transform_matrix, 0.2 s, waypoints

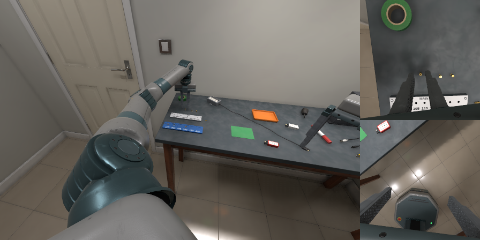R 574 40 251, 0 0 -100, 0 -100 0, 128. L 567 731 37, 0 0 -100, 79 -62 1, 25. Camera 102 75 582, 42 64 -64, 84 -54 0
right matrix: 1.000 0.000 -0.002 0.574 0.000 -1.000 -0.002 0.040 -0.002 0.002 -1.000 0.251; gripper: 0.128
left matrix: 0.618 0.786 0.005 0.567 0.786 -0.618 -0.003 0.731 0.001 0.005 -1.000 0.037; gripper: 0.025

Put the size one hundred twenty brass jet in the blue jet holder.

right matrix: 1.000 0.000 -0.001 0.574 0.000 -1.000 -0.001 0.040 -0.001 0.001 -1.000 0.251
left matrix: 0.618 0.786 0.005 0.567 0.786 -0.618 -0.003 0.730 0.001 0.005 -1.000 0.021
